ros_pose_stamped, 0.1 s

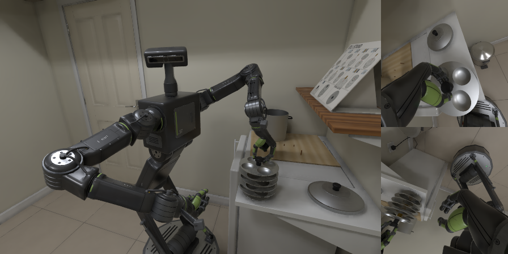R 330 -208 975, 4 100 5, -12 5 -99, 17, tips 15 31 124, 23 63 125, 6 63 125, -10 40 66, -21 39 60. L 443 66 1031, -28 -17 -94, -79 -52 33, 27, tips 16 -26 124, 24 -69 125, 6 -68 125, -9 -40 60, -21 -40 55. Base. Camera 636 -702 1450, -55 76 -34, 82 57 -4
right_pose: {position: {x: 0.3304, y: -0.2081, z: 0.9747}, orientation: {x: -0.687, y: 0.054, z: 0.031, w: 0.724}}
right_gripper: {position: 0.0166}
right_thumb: {thumb_x: 0.0148, thumb_y: 0.0312, thumb_z: 0.1238}
right_index: {index_x: 0.0233, index_y: 0.0629, index_z: 0.1251}
right_middle: {middle_x: 0.0063, middle_y: 0.0626, middle_z: 0.1254}
right_ring: {ring_x: -0.0098, ring_y: 0.0403, ring_z: 0.0661}
right_little: {little_x: -0.0211, little_y: 0.0387, little_z: 0.0599}
left_pose: {position: {x: 0.4426, y: 0.0658, z: 1.0309}, orientation: {x: 0.869, y: -0.466, z: -0.085, w: 0.145}}
left_gripper: {position: 0.0269}
left_thumb: {thumb_x: 0.0156, thumb_y: -0.0264, thumb_z: 0.1241}
left_index: {index_x: 0.0240, index_y: -0.0685, index_z: 0.1248}
left_middle: {middle_x: 0.0061, middle_y: -0.0681, middle_z: 0.1247}
left_ring: {ring_x: -0.0095, ring_y: -0.0399, ring_z: 0.0597}
left_little: {little_x: -0.0209, little_y: -0.0405, little_z: 0.0545}
base: {forward: 0.0000, left: 0.0000, turn_left: 0.000}

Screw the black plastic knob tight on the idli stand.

right_pose: {position: {x: 0.3305, y: -0.2085, z: 0.9744}, orientation: {x: -0.687, y: 0.054, z: 0.031, w: 0.724}}
right_gripper: {position: 0.0167}
right_middle: {middle_x: 0.0062, middle_y: 0.0633, middle_z: 0.1248}
right_ring: {ring_x: -0.0098, ring_y: 0.0403, ring_z: 0.0655}
right_little: {little_x: -0.0209, little_y: 0.0386, little_z: 0.0599}
left_pose: {position: {x: 0.4425, y: 0.0642, z: 1.0300}, orientation: {x: 0.741, y: -0.649, z: -0.120, w: 0.127}}
left_gripper: {position: 0.0125}
left_thumb: {thumb_x: 0.0166, thumb_y: -0.0524, thumb_z: 0.1151}
left_index: {index_x: 0.0220, index_y: -0.0555, index_z: 0.1218}
left_middle: {middle_x: 0.0061, middle_y: -0.0551, middle_z: 0.1207}
left_ring: {ring_x: -0.0095, ring_y: -0.0409, ring_z: 0.0567}
left_little: {little_x: -0.0209, little_y: -0.0404, little_z: 0.0525}
base: {forward: 0.0000, left: -0.0001, turn_left: 0.000}
